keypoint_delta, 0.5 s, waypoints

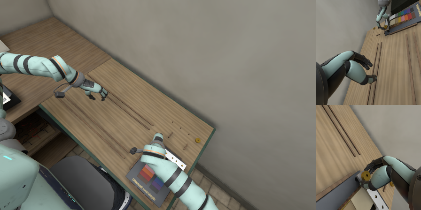R 66 676 190, 0 100 -2, 37 2 93, 28, tips 12 20 104, 20 60 105, 4 61 105. L -211 578 366, 0 100 0, -99 0 -12, 25, tips 13 -21 104, 20 -58 105, 5 -58 105. Base. Camera 1599, 10 85 51, 99 -11 0

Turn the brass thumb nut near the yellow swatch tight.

R500500499554500507450499498t500499500i500501500m500501500 L500500501495500499504501500t500500500m500500500 B500500500
